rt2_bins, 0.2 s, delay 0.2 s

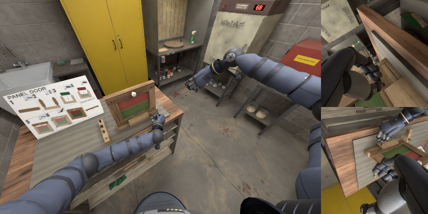R 656 -250 326, 84 17 -51, -49 63 -60, 69, tips 15 5 125, 21 89 125, 4 88 125, -13 89 122, -27 91 109. L 601 0 78, 79 52 -32, -47 86 21, 5, tips 15 -37 124, 24 -56 125, 6 -58 125, -10 -43 56, -22 -42 51. Base. Head -5 46. Camera 131 -7 671, 69 -6 -72, -9 -100 0

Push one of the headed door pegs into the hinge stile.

0 128 128 128 128 128 128 74 128 128 128 128 128 128 128 128 128 128 128 128 128 128 128 140 127 127 135 123 125 255 128 128 128 128 128 128 128 128 128 128 128 128 128 128 128 128 128 128 128 128
